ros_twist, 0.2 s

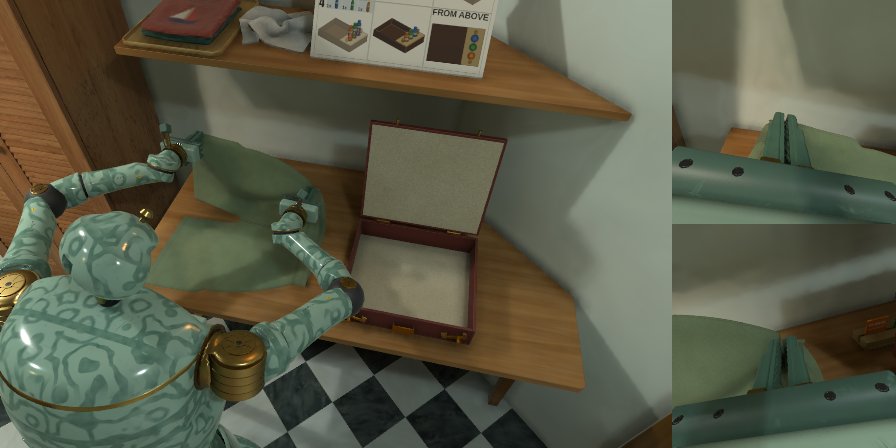R 747 -159 166, 98 0 -17, 0 -100 -1, 9. L 782 215 268, 98 0 -18, 0 -100 0, 3. Base. Camera -232 -515 1184, 64 18 -75, 28 -96 1

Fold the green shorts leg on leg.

right_twist: {linear: {x: 0.043, y: -0.053, z: 0.001}, angular: {x: 0.00, y: 0.00, z: -0.06}}
right_gripper: {position: 0.005}
left_twist: {linear: {x: 0.075, y: -0.060, z: -0.002}, angular: {x: 0.01, y: 0.02, z: -0.08}}
left_gripper: {position: 0.000}
cmd_vel: {linear: {x: -0.054, y: -0.008}, angular: {z: 0.09}}
